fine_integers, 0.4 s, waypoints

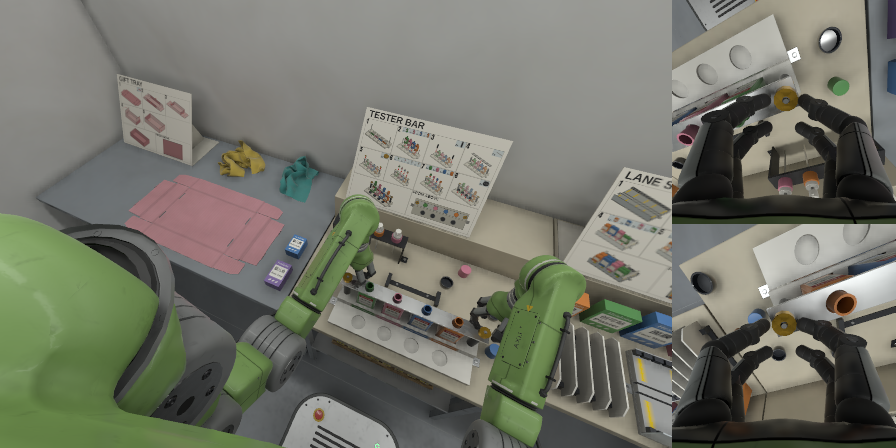R 459 -232 142, 0 0 -100, 33 94 0, 29, tips 18 -22 147, 18 22 146, -18 22 146, -18 -22 146. L 462 135 142, 0 0 -100, 42 91 0, 29, tips 19 23 147, 18 -22 147, -18 -22 146, -18 22 147. Base. Camera 101 29 858, 55 24 -80, 40 -92 0
45924,-23212,14192,-5242,-30963,11,2857,1823,-2248,14673,1842,2209,14634,-1842,2195,14647,-1842,-2216,14623,46207,13506,14245,-6715,-30665,67,2899,1883,2254,14690,1842,-2245,14663,-1842,-2158,14617,-1842,2204,14655,0,0,0

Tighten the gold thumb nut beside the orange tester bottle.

45762,-21598,14135,9027,-30065,30,2846,1824,-2207,14699,1842,2195,14639,-1842,2139,14590,-1842,-2144,14571,46158,15165,14288,7549,-30485,17,2920,1883,2243,14686,1842,-2232,14668,-1842,-2193,14626,-1842,2247,14667,0,-3,1
